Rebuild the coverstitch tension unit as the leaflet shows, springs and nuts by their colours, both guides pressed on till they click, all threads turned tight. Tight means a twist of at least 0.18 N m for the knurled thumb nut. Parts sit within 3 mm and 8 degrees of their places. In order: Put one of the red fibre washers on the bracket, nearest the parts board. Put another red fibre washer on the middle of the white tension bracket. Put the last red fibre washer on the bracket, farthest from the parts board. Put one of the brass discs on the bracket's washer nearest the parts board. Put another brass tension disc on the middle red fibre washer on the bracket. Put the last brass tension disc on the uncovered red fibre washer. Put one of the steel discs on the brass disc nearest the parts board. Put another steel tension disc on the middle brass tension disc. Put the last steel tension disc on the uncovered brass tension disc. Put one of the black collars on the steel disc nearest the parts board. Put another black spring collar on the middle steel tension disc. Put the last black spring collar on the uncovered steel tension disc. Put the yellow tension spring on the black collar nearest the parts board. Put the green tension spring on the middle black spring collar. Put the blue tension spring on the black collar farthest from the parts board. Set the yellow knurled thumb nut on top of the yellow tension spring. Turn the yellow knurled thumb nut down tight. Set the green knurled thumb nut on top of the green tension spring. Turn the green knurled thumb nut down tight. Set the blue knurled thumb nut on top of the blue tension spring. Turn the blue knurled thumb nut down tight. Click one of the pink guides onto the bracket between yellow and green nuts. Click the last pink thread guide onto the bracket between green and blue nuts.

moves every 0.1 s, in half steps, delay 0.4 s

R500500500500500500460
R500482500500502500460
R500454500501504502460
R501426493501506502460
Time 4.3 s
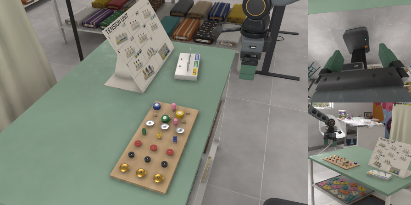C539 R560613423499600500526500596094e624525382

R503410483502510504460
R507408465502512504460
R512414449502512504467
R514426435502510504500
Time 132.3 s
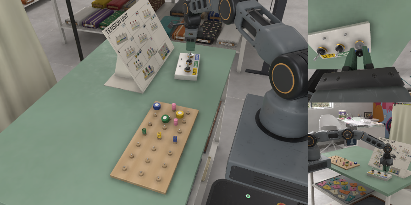C539 R533658542498600501519500598018e560582466

R500530500
R500530500
R500526500
R500520500500500500510
R500510500500500500508
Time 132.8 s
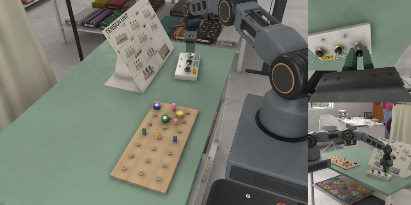C539 R533661542499600501519500598018e560584466

hold
hold
hold
hold
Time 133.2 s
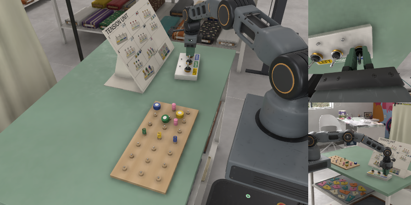C539 R533666542498600501519500598018e560587467

R500494500
R500466500
R498436496
R492426475
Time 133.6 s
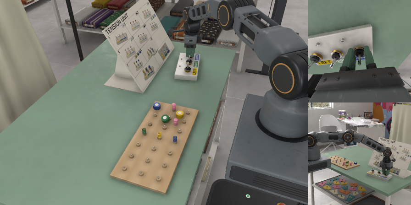C539 R533666542498600501519500598026e560587467

R485436447499500498495
R475456419
R469476399
R468490391
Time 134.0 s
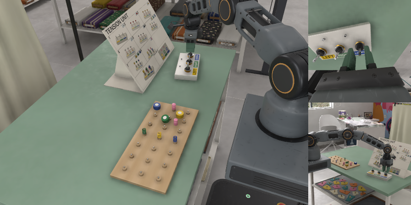C539 R532657542498600501519499598026e560582466

R468494391
R467498389
R465498390
R466498392
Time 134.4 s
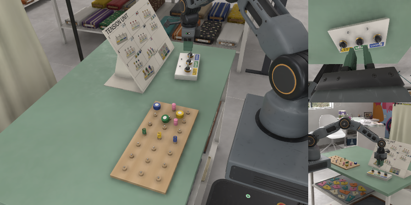C539 R527650524499600501519499598021e558561457

R466500392
R468502391
R468502391
R466502392
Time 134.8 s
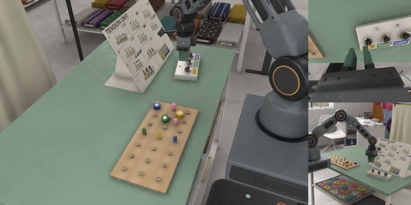C539 R520649502499600501519499598021e555548445

R466502392
R466504392
R467506394
R467508394
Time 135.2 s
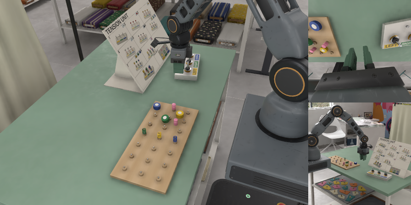C539 R514649479499600501519499598021e552540434

R467508394
R466510392
R467512394
R467516394
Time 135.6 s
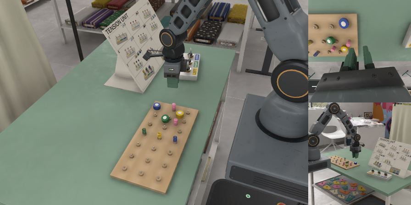C539 R507650456499600501519499598021e549535424

R465520395
R468528400
R471534412
R480538438
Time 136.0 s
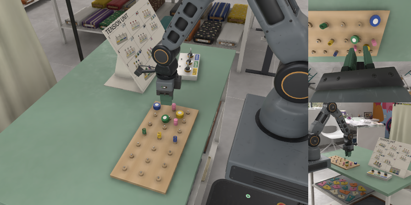C539 R501652436499600501519499598021e545533414

R488536468
R495524489
hold
hold
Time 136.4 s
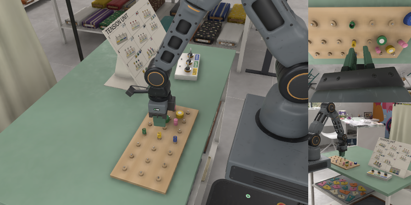C539 R494659414499600501519500598021e538536405

hold
hold
R500510500
R500522500
R500528500
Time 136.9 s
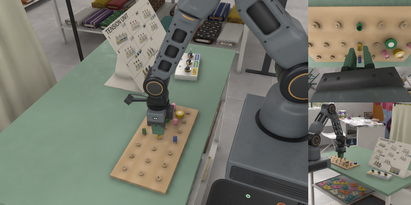C539 R493663411499600500519500598021e534539403

R500526500
R500520500498500501500
R500514500
R500508500
hold
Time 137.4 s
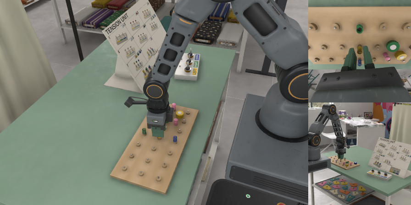C539 R493666411499600500519500598021e532541404

hold
R500500500500500500488
hold
hold
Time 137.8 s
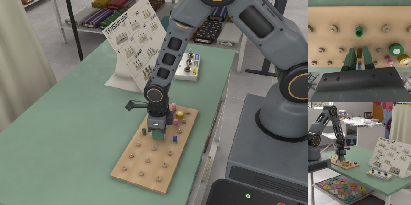C539 R493669411499600499519501598021e530543405

hold
hold
hold
R500496500
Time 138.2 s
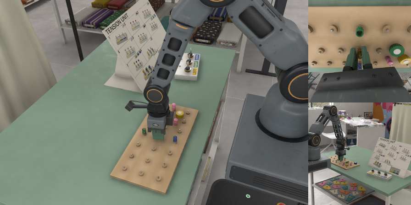C539 R493670411499600499519501598013e530543405

R502476504
R504454512
R514442540
R523444569
R532454589
R533466597
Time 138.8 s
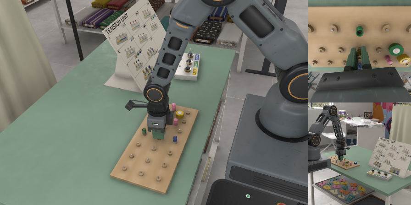C539 R493668412499600499519501598012e531542404

R536474603
R535480605
R535484605502500499500
R535488605
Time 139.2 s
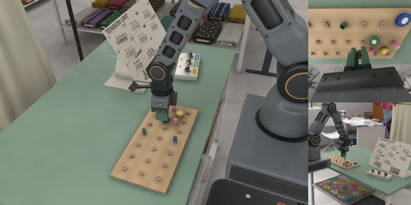C539 R497657424499600499519501598012e541535409

R535490605
R536494607
R536496607
R536498607
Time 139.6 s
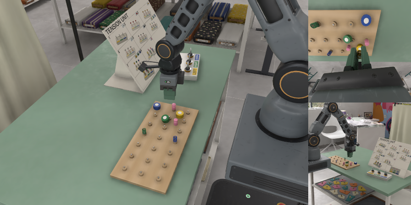C539 R505652445499600499519501598012e547534418

R536498607
R536500607
R536504607
R535506605
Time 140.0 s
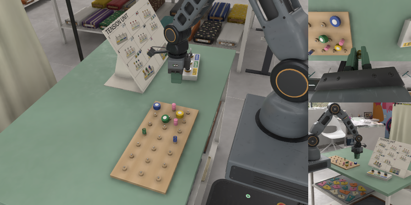C539 R512650468499600499519501598012e551536428

R533510602
R532514594
R523520572
R513522543
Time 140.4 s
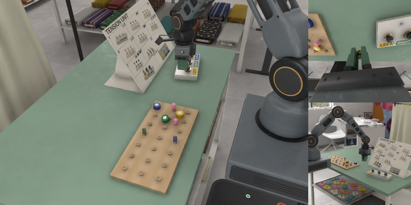C539 R520650490499600499519501598012e554542439

R505516518
hold
hold
hold
